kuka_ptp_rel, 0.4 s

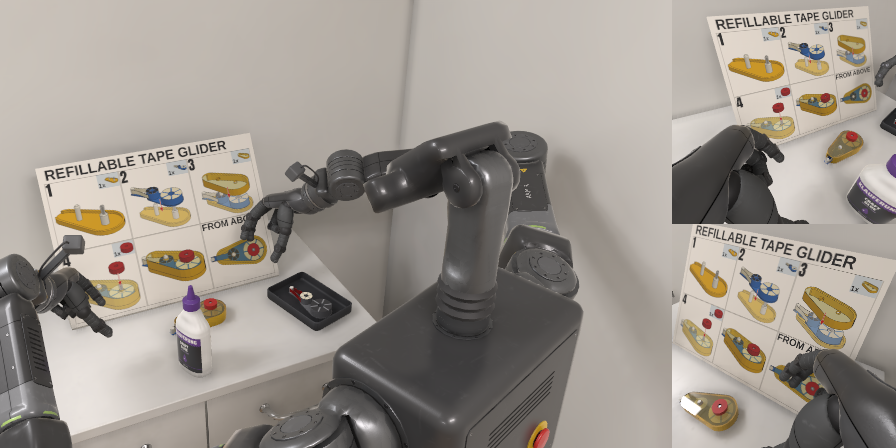R joints 106 57 -108 103 -106 39 -105, 558 -197 131, 7 50 -87, 99 -14 0, 75, tips 15 1 124, 24 91 125, 6 92 125, -10 40 66, -21 39 60. L joints 62 31 -34 76 81 -79 14, 574 137 135, -26 -51 -82, -90 43 2, 47, tips 15 -4 125, 15 -89 126, 6 -44 74, -10 -40 66, -21 -39 60. Torso joints 311. Camera -331 612 894, 56 -65 -51, -73 -68 5

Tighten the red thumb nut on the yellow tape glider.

END
